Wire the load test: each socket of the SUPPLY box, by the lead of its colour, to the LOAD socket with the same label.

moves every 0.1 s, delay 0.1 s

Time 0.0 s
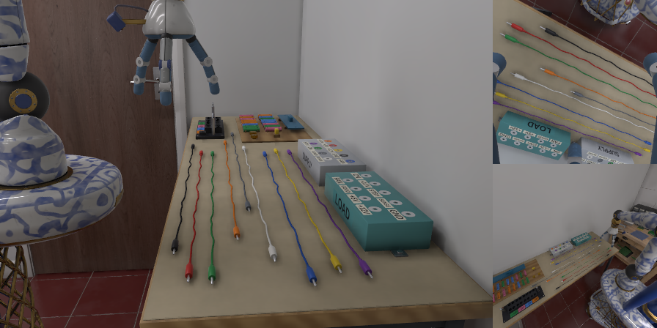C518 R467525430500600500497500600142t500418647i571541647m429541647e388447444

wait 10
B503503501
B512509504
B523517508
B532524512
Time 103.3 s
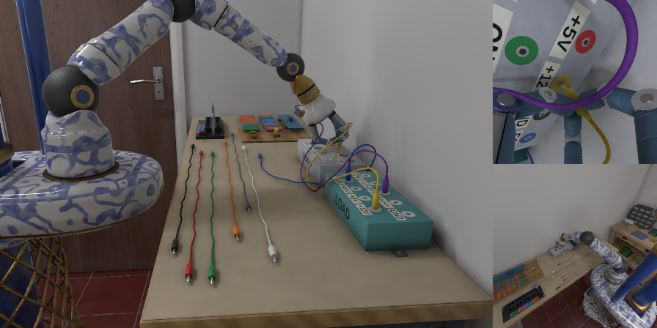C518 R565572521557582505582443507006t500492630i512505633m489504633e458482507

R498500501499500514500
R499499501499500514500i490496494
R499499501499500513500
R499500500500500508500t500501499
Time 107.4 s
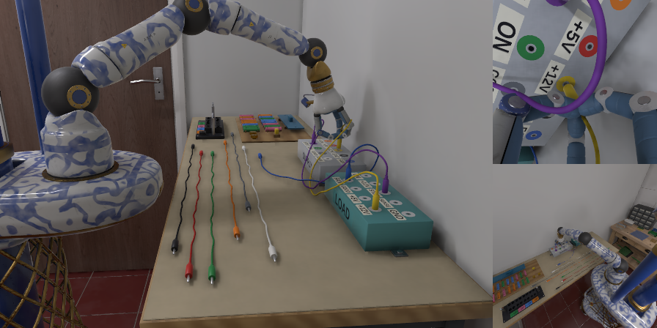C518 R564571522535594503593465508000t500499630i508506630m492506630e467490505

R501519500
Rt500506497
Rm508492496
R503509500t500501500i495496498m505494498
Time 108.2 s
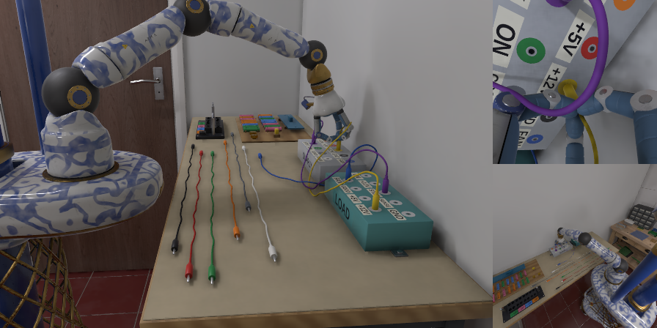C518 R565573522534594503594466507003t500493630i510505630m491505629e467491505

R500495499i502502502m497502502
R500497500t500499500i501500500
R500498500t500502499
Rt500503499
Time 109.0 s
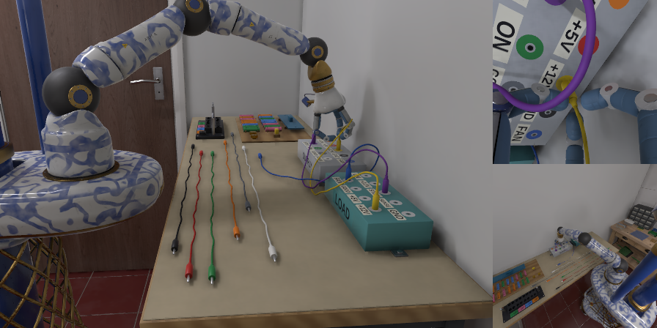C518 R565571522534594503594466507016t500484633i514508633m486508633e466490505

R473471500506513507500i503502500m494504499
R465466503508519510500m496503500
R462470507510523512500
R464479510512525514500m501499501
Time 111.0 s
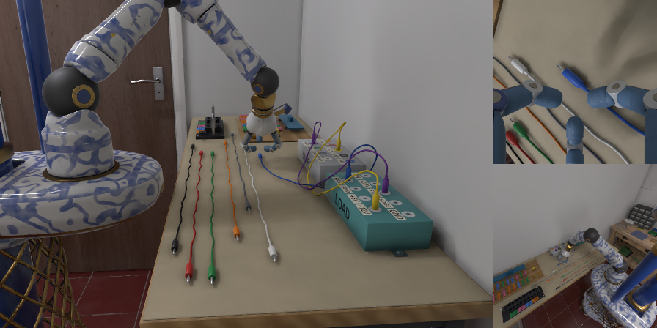C518 R509584542497584555505555416028t500478633i519511633m481511632e453475504

R500500500
hold
hold
R501501503
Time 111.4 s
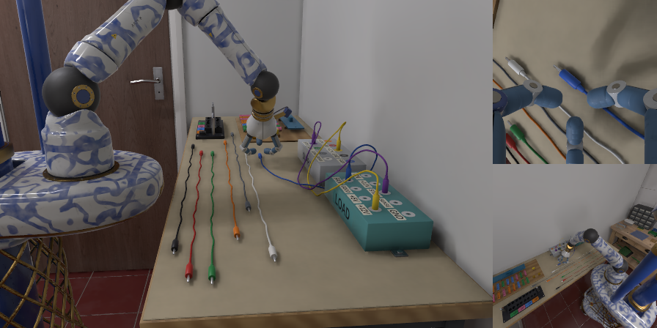C518 R509585542497584555504555417028t500478633i519511633m481511632e454475504

R501503506
R502505509
R502506511499500500500
R502508512
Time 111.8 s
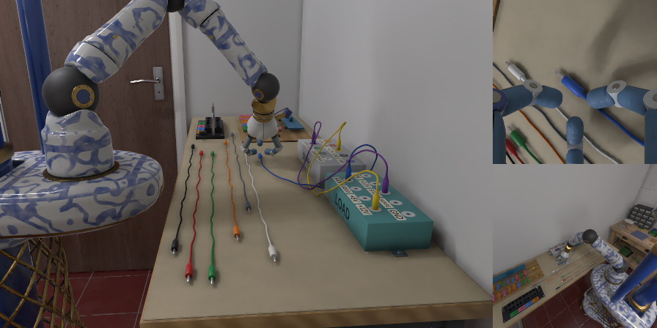C518 R510586545497584555504555417028t500478633i519511633m481511632e454476505

R502508512
R501508508
R501507505
R501507502
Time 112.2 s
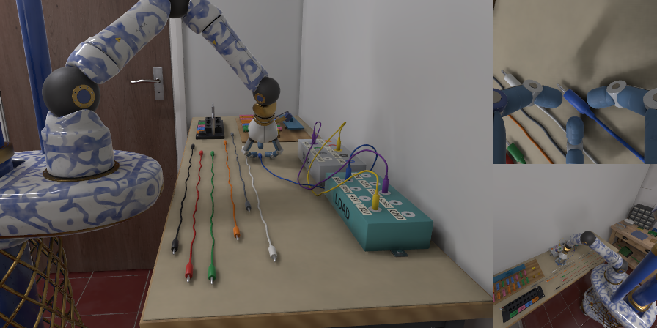C518 R511590549497584554504554416028t500478633i519511633m481511632e455480508

R500508500t500502500i497498500m502499500
R498506499t500505500i496497500m504498500
R497504500i496499501
Rt500504500i495499500m504499501
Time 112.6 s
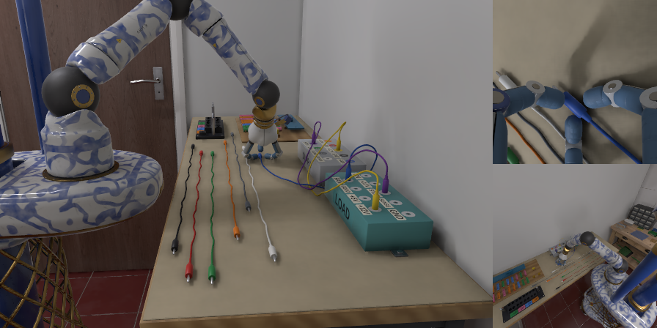C518 R510592549497584554504554416021t500481633i517507632m483508632e456481508

Rt500504500i495499500m504499501
Rt500504500i495499500m504499501
Rt500504500i495499500m505499500
Rt500499500i495499500m503500500
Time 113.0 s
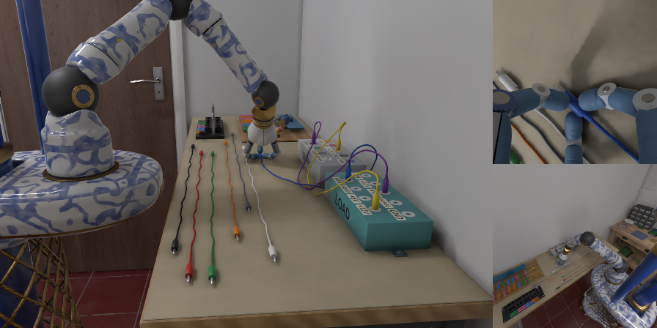C518 R510592550497584554504554416012t500485633i512506632m486506633e456481508

Rt500500499i499500499m502500499
Rt500502498i497499497m504499497
Rt500504498i496499497m506499497
Ri495499497m506499497
Ri494498496m507498496
Rt500502500i493498496m508498496
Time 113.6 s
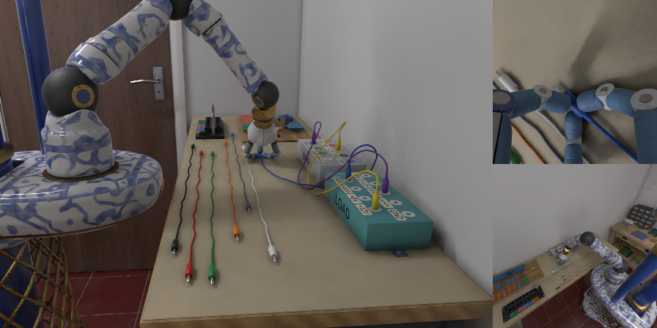C518 R510592550497584554504554416009t500488630i511505632m487505632e456481508

Ri492498495
hold
hold
R500499501
R500496501
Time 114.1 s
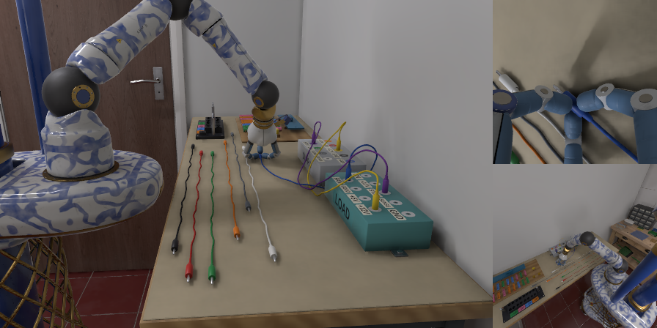C518 R510592550497584554504554416009t500488630i511505632m488505632e456481508

R500491500
R500486499500499499500i491497494m508498495
R500478500498497497500t500500501
R501470499495493495500e482485500
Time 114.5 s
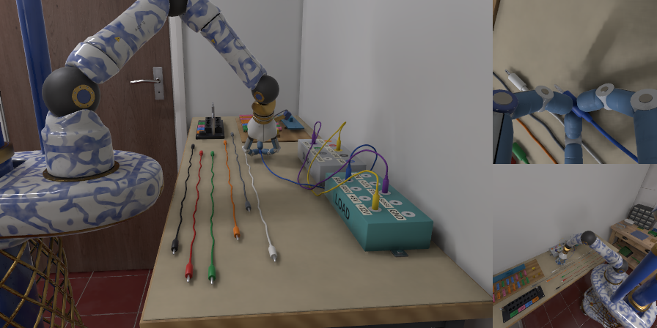C518 R510587550497584554506554416008t500489630i511505632m488505632e455479507

R506457495492487491500i491498494e477482499
R513448488488482487500
R523449479486479485500
R530455472484478484500m509498494
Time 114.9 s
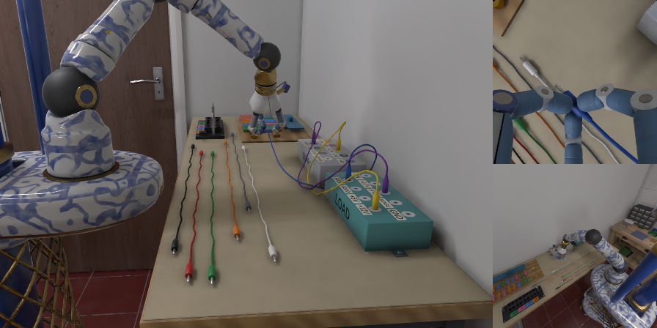C518 R514569546501591542531539414008t500489631i511505632m488505632e446471506

R535462467484477483500
R538467464484476483500m509499494
R540474462484477483500
R539481462484477483500t500499501
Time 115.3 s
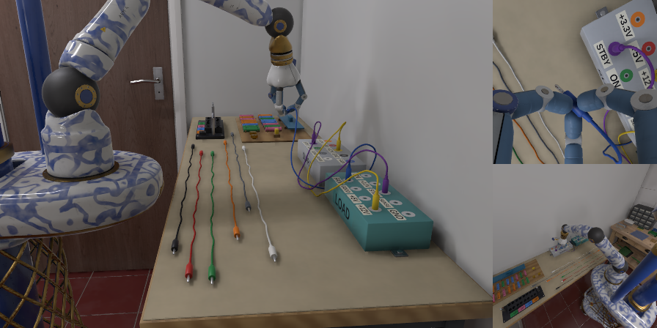C518 R530553531514596523566508425008t500489631i511505632m488505632e445468503

R539489462484477483500
R540495461484477482500e508503497
R540503461484476482500
R539510461484476482500
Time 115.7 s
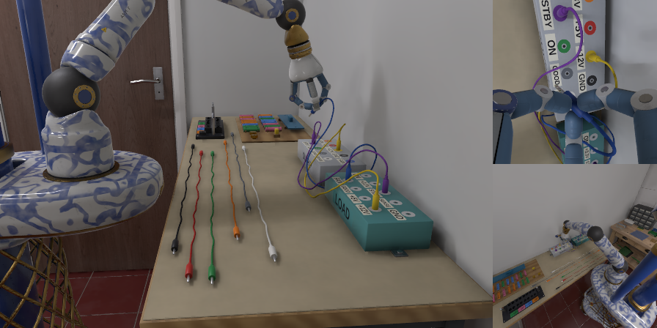C518 R548549514534594509585474454009t500488631i511505632m488506632e448469501

R538518461485477482500
R535525464485478483500t500500501i490498493
R526531474487482486500
R516535484491486489500
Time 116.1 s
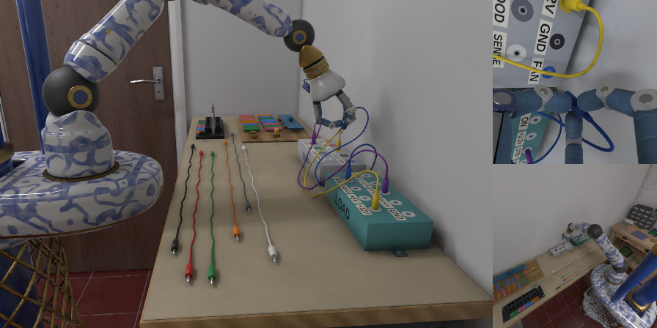C518 R565557499554584504584446493009t500488631i511505632m488506632e455471495

R506531492495491492500
R501524497497495496500
R499514500
R499505501
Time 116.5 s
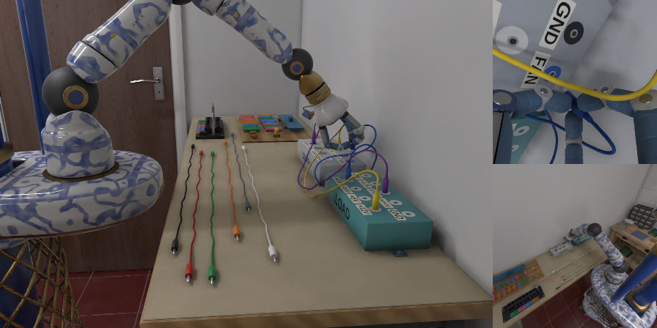C518 R568569496561579505579439507009t500487632i511505632m488506632e462473490

Rt500504497i492497495m508497495
R499499500500500499500
R500500500t500503498
hold
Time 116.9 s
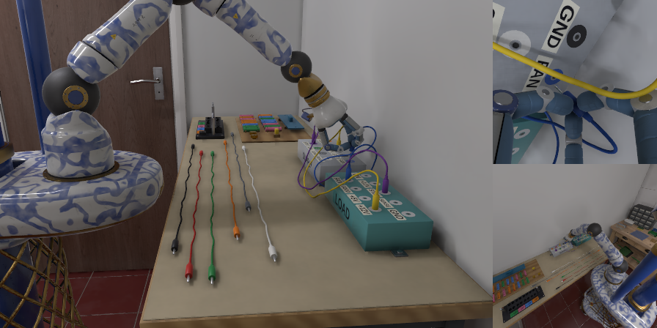C518 R568569496562579505578438507008t500490629i511505632m488506632e462474489

hold
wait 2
R501504502
R503507503
R503505502
